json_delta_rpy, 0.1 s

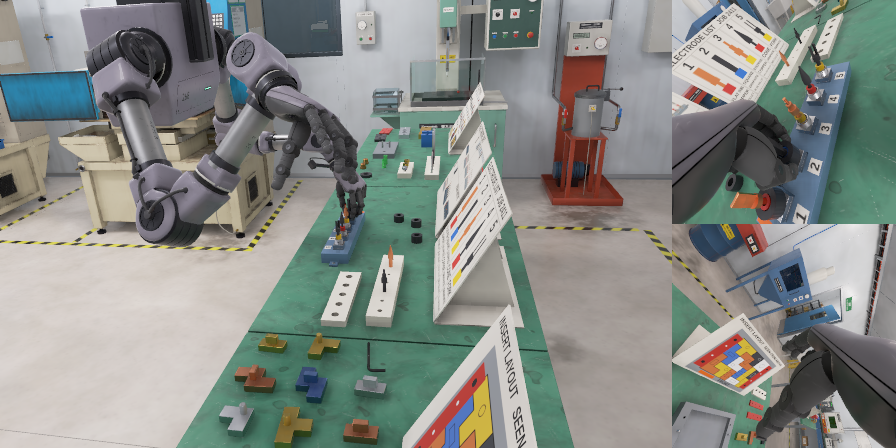R 482 -506 443, 2 -57 -82, 96 -23 19, 96, tips 15 -12 123, 26 105 124, 5 106 125, -16 106 122, -40 102 103. L 369 333 67, -1 0 -100, -74 67 1, 30, tips 15 -26 124, 23 -71 125, 5 -70 125, -11 -40 63, -27 -37 57. Base. Camera 670 -1210 666, -20 90 -38, 98 19 -6

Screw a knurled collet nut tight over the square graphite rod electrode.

{"left": {"position": {"x": 0.5, "y": -0.3, "z": -0.2}, "rotation": {"roll": 0.0, "pitch": -0.5, "yaw": 11.5}, "grip": 0.36}}
